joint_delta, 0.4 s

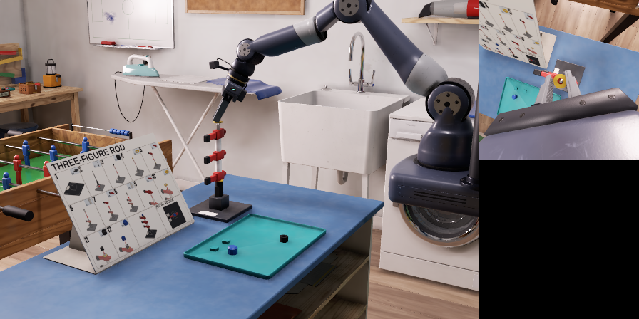R joints -6 53 56 17 47 144, 723 121 1049, 38 25 -89, 56 -83 0, 26. Torso joints 588. Base. Camera -308 1640 1407, 51 -82 -26, -85 -53 0

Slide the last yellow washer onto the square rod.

R500508506504487494493 B500500500
